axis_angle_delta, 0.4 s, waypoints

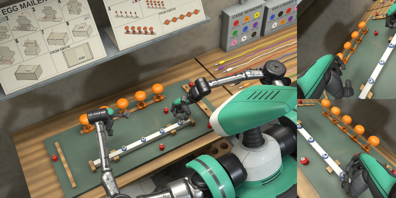R 494 55 77, -23 20 -95, 94 29 -16, 1, tips 17 35 106, 19 57 107, 6 45 63, -10 42 56, -22 42 51. L 543 366 181, 0 1 -100, -88 48 1, 19, tips 17 -23 106, 17 -70 107, 6 -43 74, -10 -40 66, -22 -39 59. Base. Camera -400 635 1306, 63 -31 -71, -51 -86 -9

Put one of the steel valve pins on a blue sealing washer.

right position: 0.1 -0.1 -0.6; rotation: -0.49 -0.87 -0.01 7.6; gripper: 0.0; thumb: 0.0 0.5 -0.2; index: 0.1 -0.5 -0.3; middle: 0.0 0.0 0.0; ring: 0.0 0.0 0.0; little: 0.1 -0.1 0.1
left position: 0.0 0.0 0.0; rotation: -0.27 0.00 0.96 0.6; gripper: 1.8; thumb: 0.0 0.0 0.1; index: 0.0 0.0 0.1; middle: 0.0 0.0 -0.1; ring: 0.0 0.0 0.0; little: 0.0 -0.1 0.0
